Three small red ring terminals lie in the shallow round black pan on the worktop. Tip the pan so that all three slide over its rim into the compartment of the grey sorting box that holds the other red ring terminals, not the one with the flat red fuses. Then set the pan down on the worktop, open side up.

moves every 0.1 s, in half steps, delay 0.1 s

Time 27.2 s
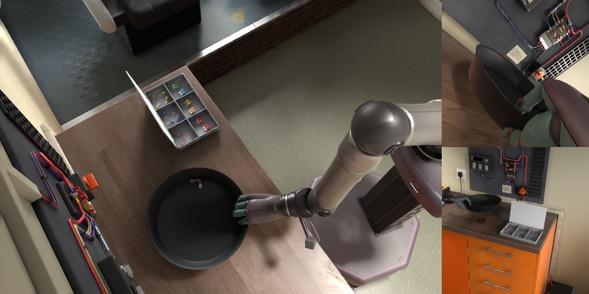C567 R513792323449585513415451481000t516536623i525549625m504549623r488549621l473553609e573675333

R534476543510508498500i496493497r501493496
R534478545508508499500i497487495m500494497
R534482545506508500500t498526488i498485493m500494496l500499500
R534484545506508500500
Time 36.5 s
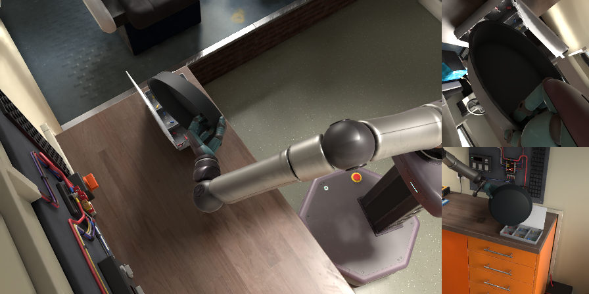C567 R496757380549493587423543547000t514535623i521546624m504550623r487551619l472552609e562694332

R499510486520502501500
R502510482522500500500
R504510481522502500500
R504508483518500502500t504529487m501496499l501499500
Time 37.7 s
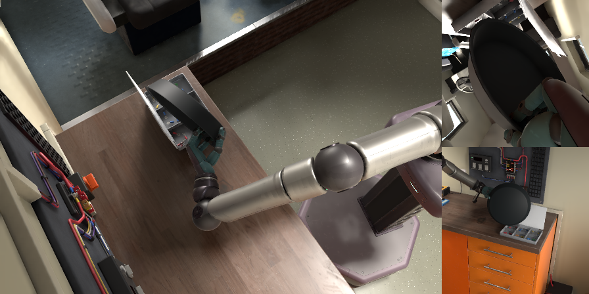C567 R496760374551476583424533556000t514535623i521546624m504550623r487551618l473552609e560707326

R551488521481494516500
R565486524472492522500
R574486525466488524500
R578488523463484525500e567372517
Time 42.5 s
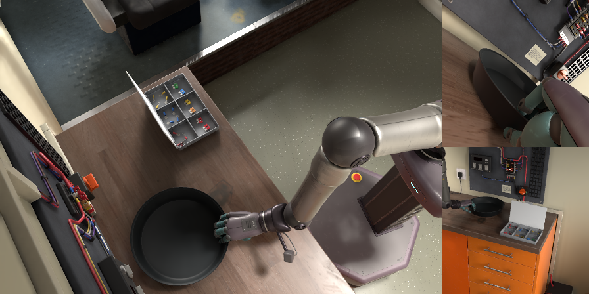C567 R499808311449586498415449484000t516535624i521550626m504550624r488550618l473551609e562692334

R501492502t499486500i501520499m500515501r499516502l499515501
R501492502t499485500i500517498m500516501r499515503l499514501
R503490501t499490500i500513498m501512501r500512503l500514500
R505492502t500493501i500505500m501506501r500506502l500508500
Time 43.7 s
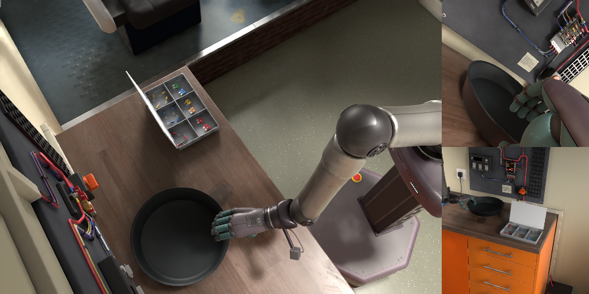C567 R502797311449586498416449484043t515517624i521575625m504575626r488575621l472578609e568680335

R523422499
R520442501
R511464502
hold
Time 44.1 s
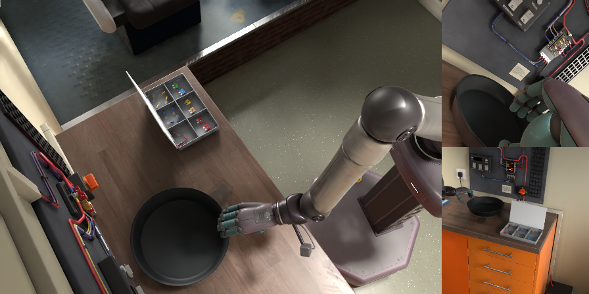C567 R506783310449586498416449484042t515518624i521575625m504575626r488575621l472578609e576669337

hold
hold
hold
hold
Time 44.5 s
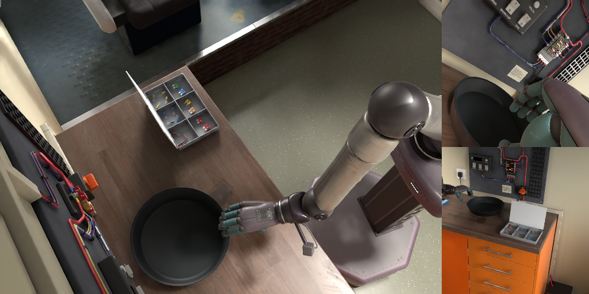C567 R507781310449586498415449484042t515518624i521575625m504575626r488575621l472578609e577667338

hold
hold
hold
hold
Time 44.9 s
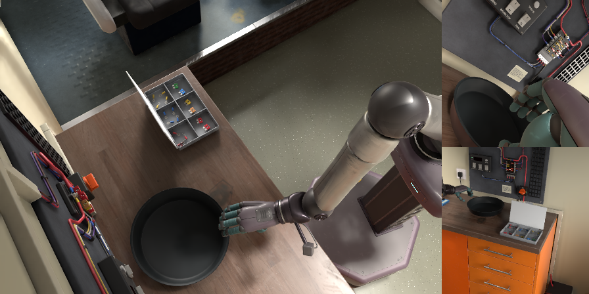C567 R507780310449586498415449484042t515518624i521575625m504575626r488575621l472578609e577667338

hold
hold
hold
hold
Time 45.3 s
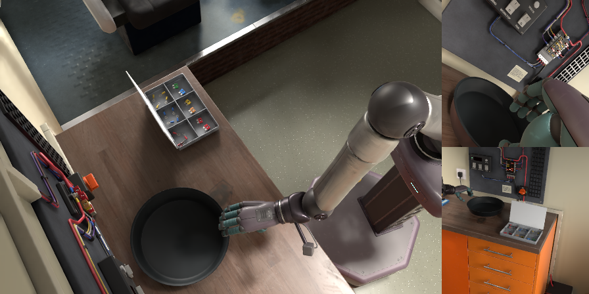C567 R507781310449586498415449484042t515518624i521575625m504575626r488575621l472578609e577667338

done
